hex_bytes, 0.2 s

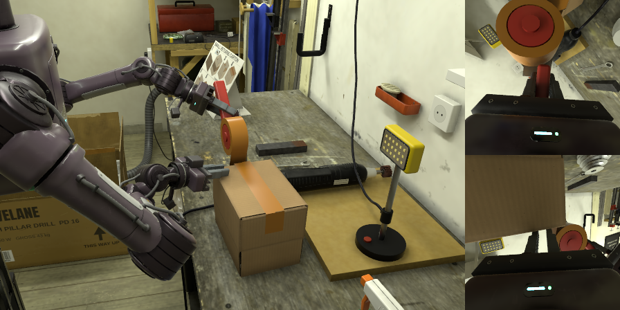R -21 565 941, 79 23 57, -58 -2 82, 15. L -1 476 1124, 89 42 -15, -24 73 64, 22. Base. Camera 765, 1 48 88, 100 -1 0

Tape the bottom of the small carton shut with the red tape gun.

800800800800800800DD18306EB8297107FB937FFF800800800
